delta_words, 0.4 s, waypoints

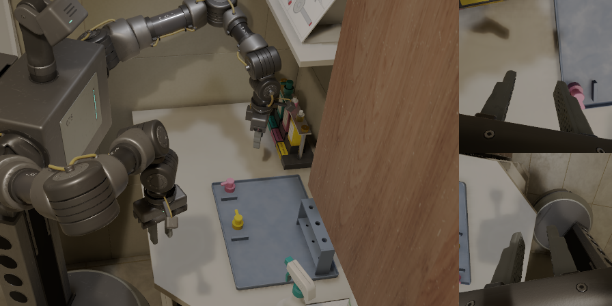R -93 1052 875, 0 100 0, -83 0 -56, 28. L 162 1185 1383, 0 100 1, -20 1 -98, 45. Base. Camera 1327, 4 67 74, 100 -6 0

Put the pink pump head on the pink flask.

R right 0 tipaway 0 L left 80 down 74 near 87 ccw 2 B500500500
